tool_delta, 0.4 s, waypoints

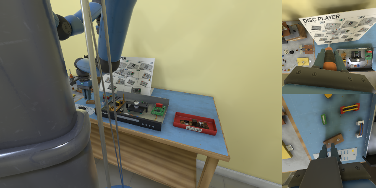R -352 393 767, 0 100 -1, 94 0 -35, 15. L -223 77 924, 8 97 23, 84 6 -54, 29. Base. Camera 436, 0 43 90, 100 -1 0

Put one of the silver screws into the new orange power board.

R500500516500501500500 L500501499500499500471 B500500500
